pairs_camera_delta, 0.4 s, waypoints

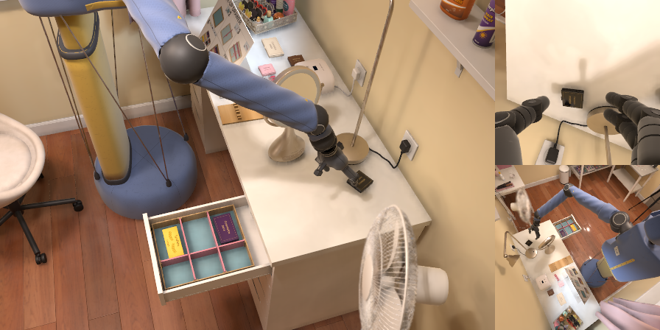R 327 28 1664, 38 42 82, -65 -51 56, 92, tips 0 -58 176, 15 56 178, -15 56 178. Base. Camera 1558, 2 -63 -77

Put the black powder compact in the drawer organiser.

position x=+63 y=+2 z=+31 rotation rx=+14.9 ry=+3.1 rz=+4.1 grip=+1 thumb thumb_x=+0 thumb_y=+0 thumb_z=+1 index index_x=+0 index_y=+0 index_z=+0 middle middle_x=+0 middle_y=+0 middle_z=+0 | base forward=+0 left=+0 turn_left=+0.0
